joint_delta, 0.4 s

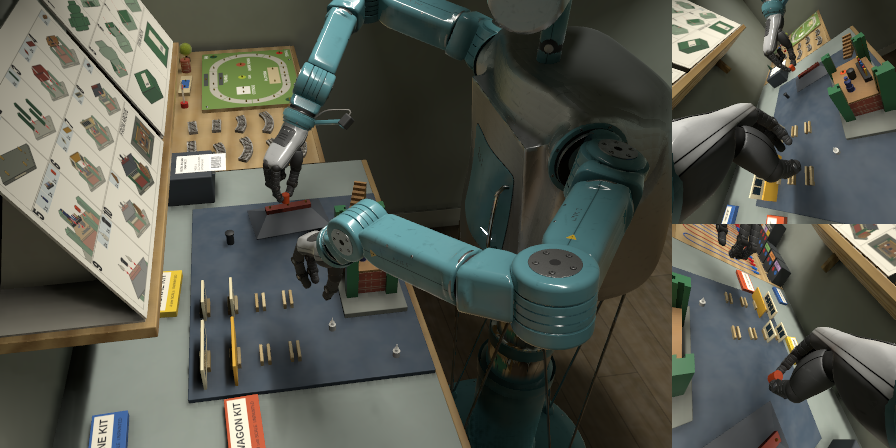R joints 114 45 -120 113 70 -36 39, 500 -132 149, 3 2 -100, 76 65 4, 3, tips 15 33 124, 16 58 125, 7 45 63. L joints 104 58 -105 114 95 -41 -7, 467 164 162, 3 -5 -100, -50 86 -6, 25, tips 15 -27 124, 22 -67 125, 5 -67 126. Torso joints 327. Base. Camera 562 1007 915, -12 -80 -60, -99 15 -1

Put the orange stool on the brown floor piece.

R547498518645514479502497t502513496i502488496m500500500 L502501501501500498501501t500500500i500500500m500500500 T499
